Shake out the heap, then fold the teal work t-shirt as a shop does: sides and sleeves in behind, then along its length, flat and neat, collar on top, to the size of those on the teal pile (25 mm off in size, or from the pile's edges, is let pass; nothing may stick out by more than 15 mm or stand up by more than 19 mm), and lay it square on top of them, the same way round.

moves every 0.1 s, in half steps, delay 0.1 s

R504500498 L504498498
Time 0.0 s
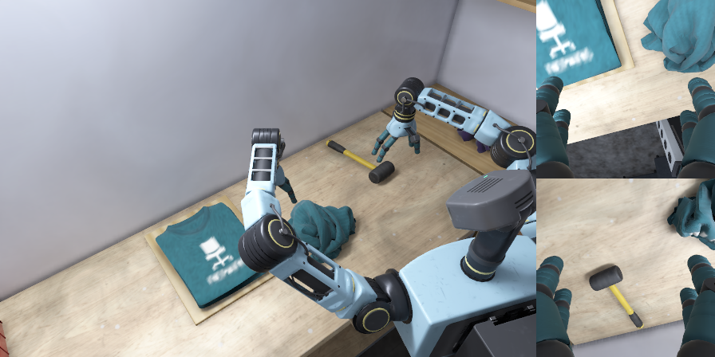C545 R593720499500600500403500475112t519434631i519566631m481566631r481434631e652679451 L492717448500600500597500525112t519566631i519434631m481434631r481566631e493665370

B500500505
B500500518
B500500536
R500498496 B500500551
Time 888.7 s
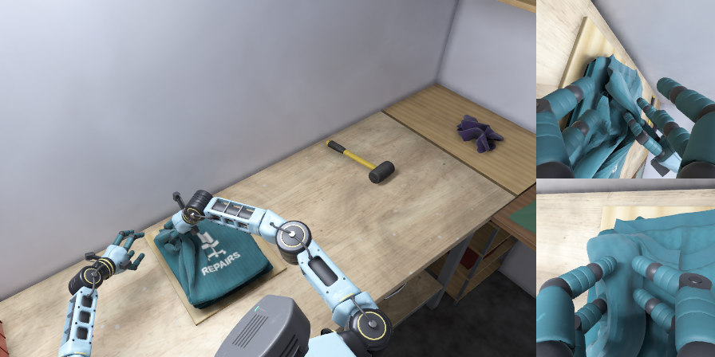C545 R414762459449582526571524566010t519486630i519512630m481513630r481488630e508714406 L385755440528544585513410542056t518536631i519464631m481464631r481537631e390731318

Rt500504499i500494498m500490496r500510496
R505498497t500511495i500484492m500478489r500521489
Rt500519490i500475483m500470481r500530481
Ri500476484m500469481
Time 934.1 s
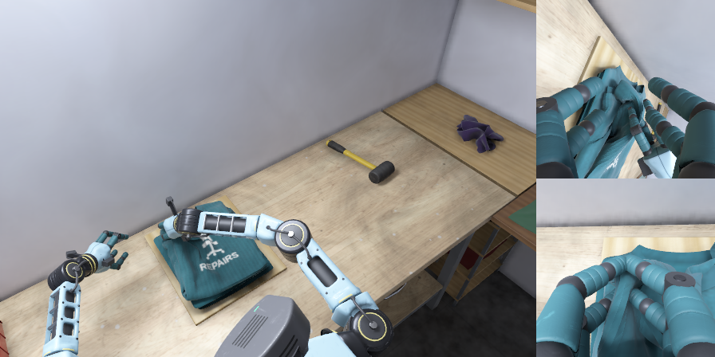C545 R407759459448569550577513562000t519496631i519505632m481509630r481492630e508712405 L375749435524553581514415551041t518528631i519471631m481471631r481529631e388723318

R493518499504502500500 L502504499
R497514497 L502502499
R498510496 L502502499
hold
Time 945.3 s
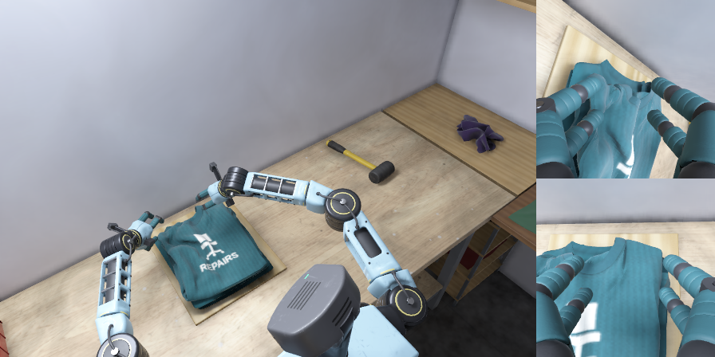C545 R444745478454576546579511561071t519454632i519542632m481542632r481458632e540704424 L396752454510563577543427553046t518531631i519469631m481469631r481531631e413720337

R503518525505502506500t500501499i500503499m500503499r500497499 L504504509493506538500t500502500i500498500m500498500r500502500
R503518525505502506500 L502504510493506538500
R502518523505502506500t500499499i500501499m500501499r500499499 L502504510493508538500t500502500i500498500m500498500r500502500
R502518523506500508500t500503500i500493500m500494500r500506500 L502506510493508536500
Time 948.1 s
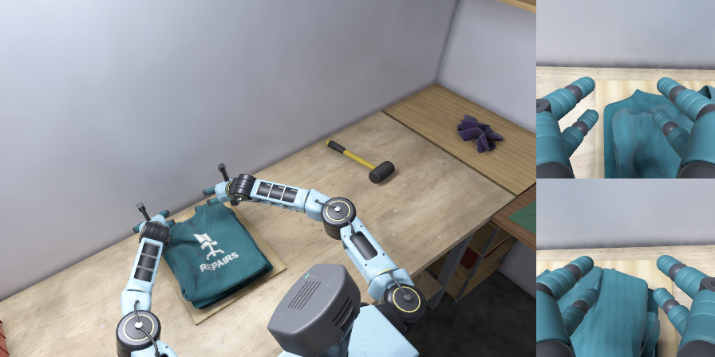C545 R443756494445564554578515561057t519463631i519536631m481537631r481463631e539714425 L395756461471564571586485549056t518537631i519464631m481464631r481536631e420713345

R491510495506504495500t500505500i500495500m500495500r500505500 L502508499500498504500t500496500i500506500m500506500r500494500
R491512495506504495500t500504500i500495500m500495500r500506500 L500510500t500497500i500502500m500502500r500497500
R489514496506504495500t500512498i500482496m500482496r500518496 L501510502500498504500t500495499i500508499m500508499r500492499
R492514497506504495500t500505500i500495500m500495500r500505500 L501512502500498504500t500499500i500501500m500501500r500499500
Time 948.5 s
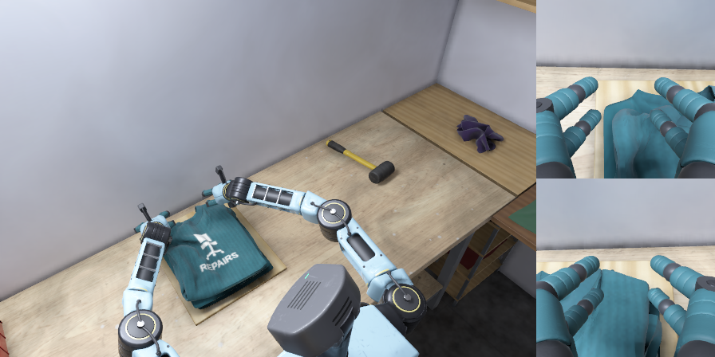C545 R441758494448564557579511560045t519469631i519530631m481530631r481470631e536715424 L395758461469564571586487550050t518534631i519467631m481467631r481533631e421714346

R491514495508504494500t500504501i500497501m500497501r500503501 L503514501501498506500t500496500i500506500m500506500r500494500
R492512497508504494500t500502500i500498500m500498500r500503500 L503514501501498506500t500499500i500500501m500500501r500500501
R494514496508506494500t500510497i500484495m500484495r500516495 L503514501500496504500t500496499i500506499m500506499r500494499
R495514498508506494500t500504500i500496500m500496500r500504500 L503514501500496504500t500499500i500501500m500501500r500499500
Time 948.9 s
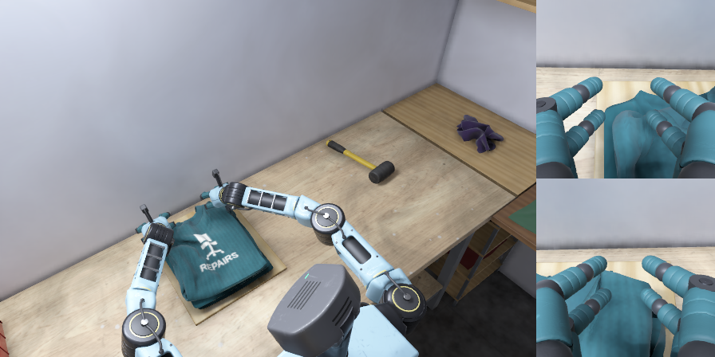C545 R439761494452563560581506558031t519476631i519523631m481523631r481478631e532716421 L395760462467563570586489551042t518530631i519471631m481471631r481528631e422715347

R497516497509506496500t500502501i500498501m500498501r500502501 L502516499500498504500i500499500m500499500r500501500
R498516496509504496500t500501502i500502503m500502503 L502516499500498504500
R501516497t500503501 L500516500
R502516499t500501500i500499500m500499500r500501500 L500516500t500499500i500499500m500499500r500501500
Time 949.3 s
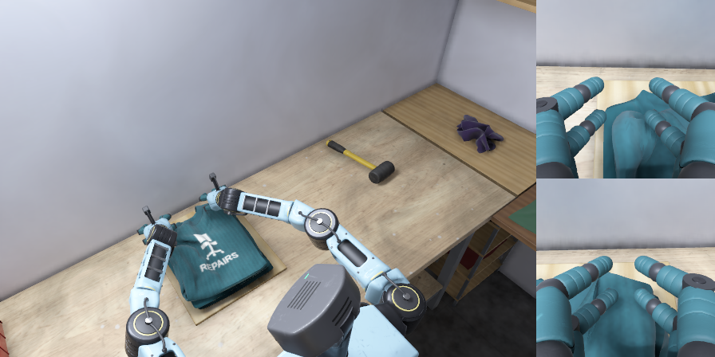C545 R438763495455562565583501556019t519481631i519516630m481516630r481484630e528718419 L395763463464562570585491552041t518529631i519472631m481472631r481528631e424716349

R502516499t500506498i500490497m500490497r500510497 L500518500501500502500
R502518499t500501500i500499500m500500501r500499500 L502518499
R501518497t500503499i500496499m500496499r500503499 L502520499
R502518499t500498501i500503501m500503501r500496502 L501518497
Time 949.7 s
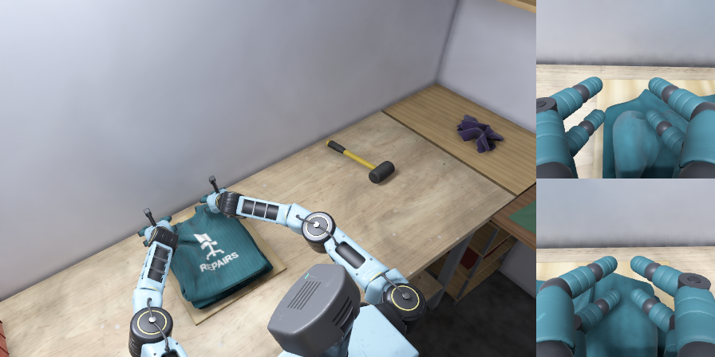C545 R438767495456561566583500556010t519485630i519511630m481512630r481488629e526720418 L395766464463562569585492552041t518529631i519471631m481471631r481529631e425718350

R503516497t500500501i500503501m500503501 L501518497
R504514498t500498501i500502501m500501501r500498501 L501516497t500499500i500501500m500501500r500499500
R503510497t500501501i500502501m500502501 L501512497t501500500
R503506497t500501500 L501508497t501500500
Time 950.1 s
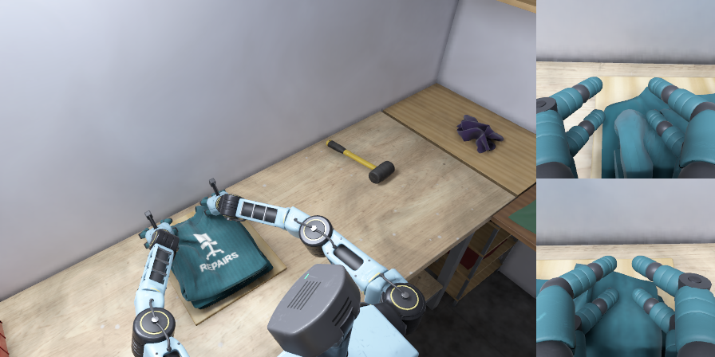C545 R438770496456561566583500556013t519484631i519514631m481514631r481485631e525723417 L394769464463562570585492552041t518528631i519471631m481471631r481529631e426720350

Rt500501500m500501500 Lt500501500
R505500496
Lt499500500
hold
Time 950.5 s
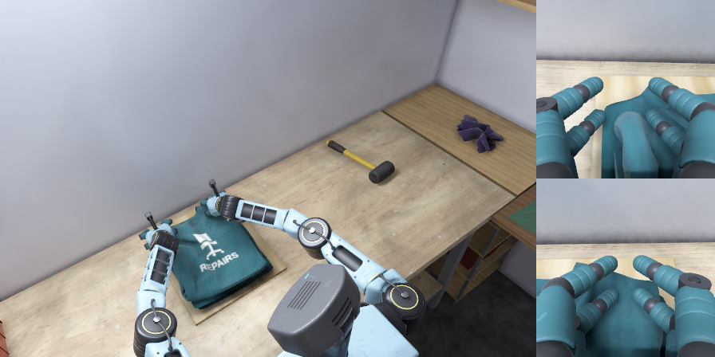C545 R437771496456561566583500556013t519485631i519515631m481515631r481485631e524724416 L394771464463562570585492552041t518529631i519472631m481472631r481528631e426721351

hold
hold
hold
R506498495
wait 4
